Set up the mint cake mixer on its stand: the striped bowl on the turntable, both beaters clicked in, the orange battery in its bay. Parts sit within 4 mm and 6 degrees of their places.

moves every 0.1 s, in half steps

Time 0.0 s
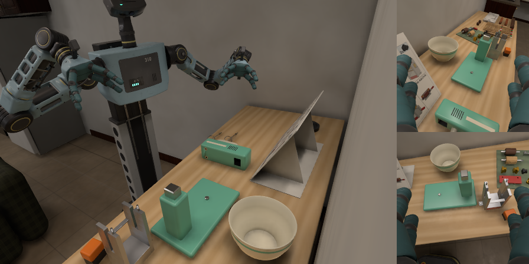C528 R422549411563562454436508423112t519434631i519566631m481566631r481434631e333569433 L532570484478526406403486519112t519566631i519434631m481434631r481566631e509596590

R499500501 L499498501
Lt500502499i500498499m500498499r500502499
Lt500510495i500490495m500490495r500510495
Lt500520489i500480489m500480489r500520489
Lt500524484i500475484m500475484r500525484
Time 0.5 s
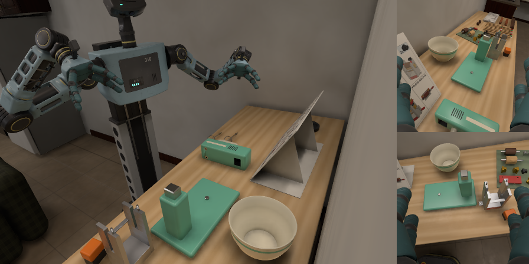C528 R422550411563562454436508423112t519434631i519566631m481566631r481434631e333569433 L532569484478527406403486519112t519579625i519422625m481422625r481578625e509596590

Lt500520486i500479485m500479485r500521485
hold
hold
hold
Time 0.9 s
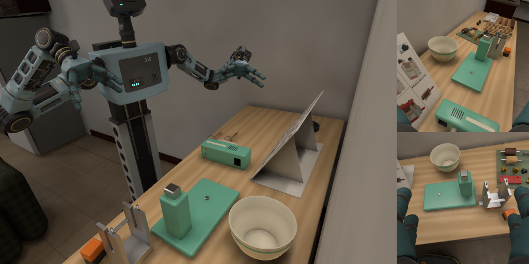C528 R422550411563562454436508423112t519434631i519566631m481566631r481434631e333569433 L532569484478527406403486519112t519595613i519406613m481406613r481594613e509596590

Rt500501500i500499500m500499500r500501500 L500496503t500499501i500501500m500501500r500499500
Rt500512500i500488500m500488500r500512500 L504476501501500499500t500486509i500513509m500513509r500487509
L513456499506500497500i500513509m500513509r500487509
Rt500511500i500489500m500489500r500511500 L538448490518500493500i500506504m500506504r500494504
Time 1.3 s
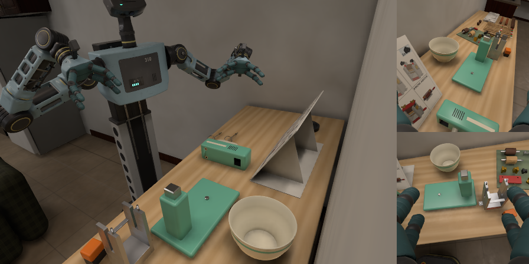C528 R422550411563562454436508423095t519445631i519556632m481556632r481444632e333569433 L533566483478528407403487519112t519583621i519416620m481416620r481584620e511595589

Rt500510499i500490499m500490499r500510499 L565460486534498489500t500497501i500504502m500504502r500496502
R499498501t500511500i500490500m500490500r500510500 L596486489555498482500i500500499m500500499r500500499
Rt500511500i500489500m500489500r500511500 L613510500568498477500t500492504i500513507m500513507r500487507
Rt500512500i500489500m500489500r500511500 L606522513568500477500t500499501i500503502m500503502r500497502
